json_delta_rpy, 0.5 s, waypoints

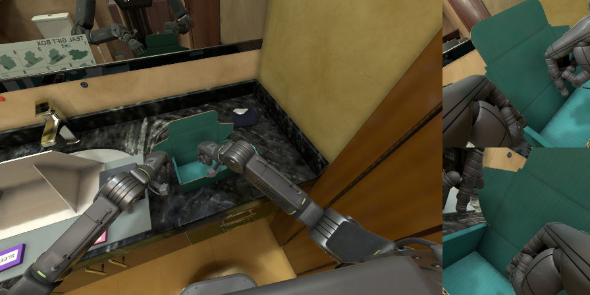R 524 -8 81, 14 32 -94, 87 41 27, 0, tips 18 37 67, 15 40 104, 5 36 63, -9 34 56, -18 32 50. L 494 87 112, 28 -32 -91, -92 19 -35, 0, tips 18 -37 68, 15 -40 104, 5 -37 63, -8 -34 56, -19 -33 50. Base. Head -10 51. Camera 128 -12 638, 62 -11 -78, -17 -98 0

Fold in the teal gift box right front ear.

{"right": {"position": {"x": -7.0, "y": -39.4, "z": 25.0}, "rotation": {"roll": -0.5, "pitch": -0.9, "yaw": -0.3}, "thumb": {"thumb_x": -0.4, "thumb_y": -0.2, "thumb_z": 0.1}, "index": {"index_x": 0.3, "index_y": -1.0, "index_z": -0.1}, "middle": {"middle_x": 0.0, "middle_y": -0.1, "middle_z": -0.1}, "ring": {"ring_x": 0.7, "ring_y": 0.0, "ring_z": 0.8}, "little": {"little_x": 0.1, "little_y": -0.1, "little_z": 0.0}}, "left": {"position": {"x": 0.6, "y": -0.4, "z": 0.2}, "rotation": {"roll": -0.2, "pitch": -0.3, "yaw": 0.3}, "thumb": {"thumb_x": 0.5, "thumb_y": -0.7, "thumb_z": -0.2}, "index": {"index_x": 0.2, "index_y": 0.0, "index_z": -0.4}, "middle": {"middle_x": -0.2, "middle_y": 0.5, "middle_z": 0.1}, "ring": {"ring_x": 0.2, "ring_y": 0.1, "ring_z": 0.0}, "little": {"little_x": 0.2, "little_y": -0.1, "little_z": 0.6}}, "base": {"forward": -0.2, "left": 0.1, "turn_left": 0.0}}
